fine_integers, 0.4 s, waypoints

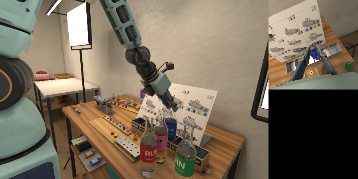R 550 -77 212, 64 -10 -76, -16 -99 -1, 27. Base. Camera 64 -385 422, 64 73 -24, 75 -66 1
55041,-7714,21196,28917,-2289,10733,2660,0,0,0

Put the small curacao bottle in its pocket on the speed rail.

55042,-7717,20996,28941,-2272,10595,4867,-3,13,0
